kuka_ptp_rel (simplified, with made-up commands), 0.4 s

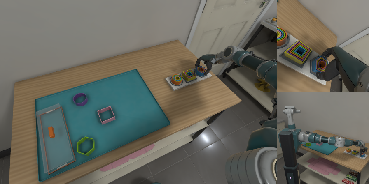R joints 98 100 -121 59 119 -35 -29, 326 -761 864, 0 0 -100, 90 -43 1, 56, tips 15 11 124, 24 82 126, 7 82 125, -10 43 56, -22 42 51. Torso joints 685. Base. Camera 231 10 1493, 36 -47 -80, -77 -64 3

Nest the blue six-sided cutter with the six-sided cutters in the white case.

PTP_REL {A1 0.14, A2 -0.23, A3 -0.79, A4 -0.25, A5 0.86, A6 0.41, A7 -0.52}
GRIP(59.7)
SET_thumb({thumb_x -1.1, thumb_y -12.5, thumb_z 1.0})
SET_index({index_x 1.1, index_y 7.5, index_z 1.3})
SET_middle({middle_x 0.2, middle_y 9.4, middle_z 1.3})
